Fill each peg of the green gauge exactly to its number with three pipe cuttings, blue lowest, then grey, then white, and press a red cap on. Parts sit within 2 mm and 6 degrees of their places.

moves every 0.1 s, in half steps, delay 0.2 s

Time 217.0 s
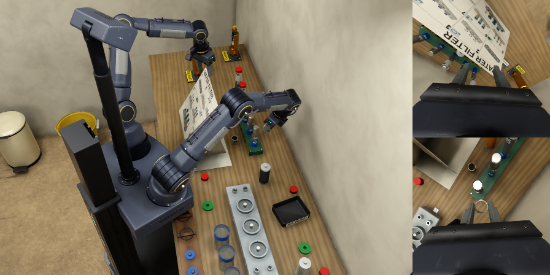C548 R564811557471593523562500579031e526726495 L490777605507599508425500566056e414703583

R460506589502490501500 L388466465495492506500
R468508572502492501500 L386466466493492505500
R482506539 L386464466495492503500
L385464465495492503500
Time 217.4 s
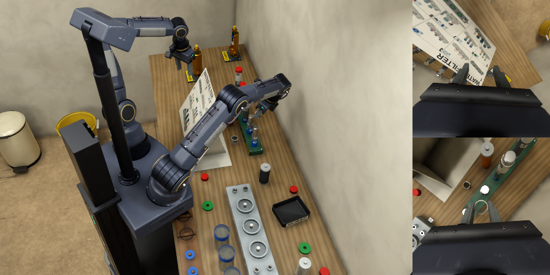C548 R557812574469593521556500583031e524733506 L467770598504600505421500561056e396697567

L386464463495490503500
L391466464493490505500
L401470470493492505500
L419476477
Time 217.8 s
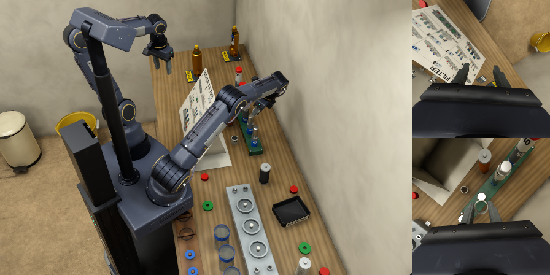C548 R557812575469593521556500583031e524734507 L447764592502600502418500557056e382696546

L450484486498498503500
hold
hold
hold
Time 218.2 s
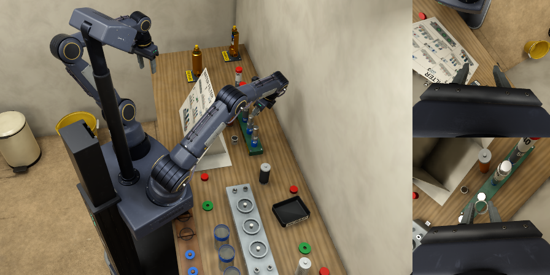C548 R557812575469593521556500583031e524734507 L436761589500600500416500555056e378698537

hold
L498498496
R500498497
R501498496
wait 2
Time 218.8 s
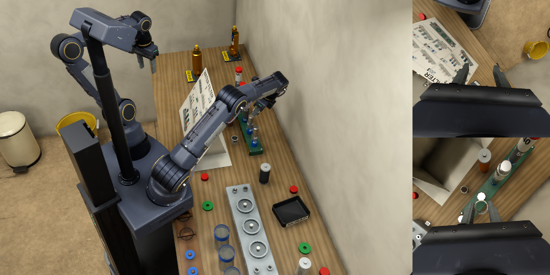C548 R557812575469593521556500583031e524734507 L437761589500600500416500555056e378698537

R498498499
hold
R489502504
R475512516
R468520521500498500500
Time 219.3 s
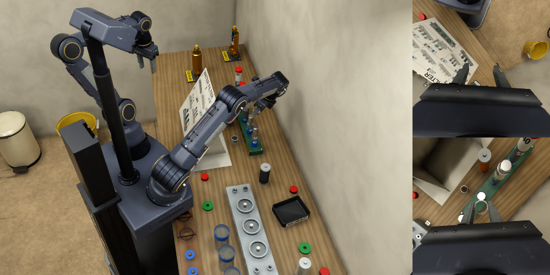C548 R557812575469593521557500583031e523734507 L437761589500600500416500555056e378698537

R475526516
R487528507
R494528501
R500532497
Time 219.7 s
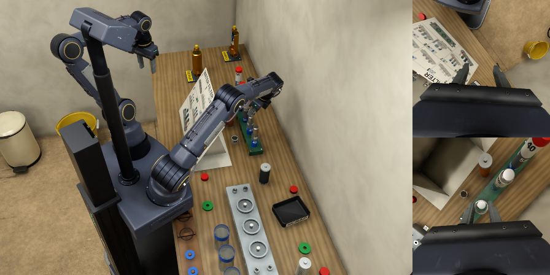C548 R552817578469593521556500583031e522736510 L437761589500600500416500555056e378698537

R500540497
R500542497
R500530497
R500516497500500500521
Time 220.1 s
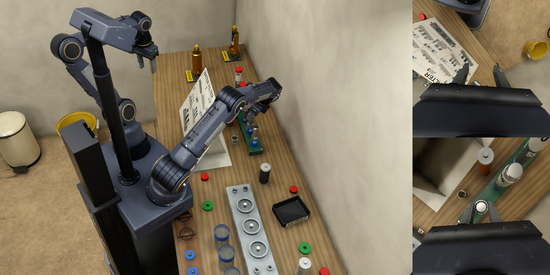C548 R552825578469593521556500583031e523739511 L437761589500600500416500555056e378698537

hold
hold
hold
hold
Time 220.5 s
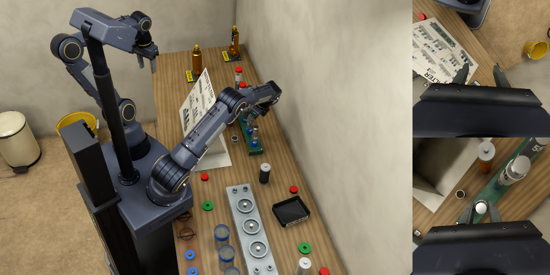C548 R552827578469593521556500583046e524740512 L437761589500600500416500555056e378698537

hold
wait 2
R498470499 L508508486500508500500
R498442496 L518516474500520500500
R495418483500498497500 L531526458500532500500
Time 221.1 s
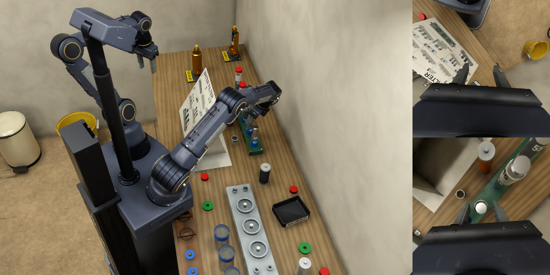C548 R552826578468593521556500583052e523740511 L437762589500600500417500556056e378698538

R489416463498494496500 L537530450500536500500
R481424437497486495500 L539532447501540498500
R477440413495480493500 L539534447501542498500
R474450398496478492500 L539534447500542500500
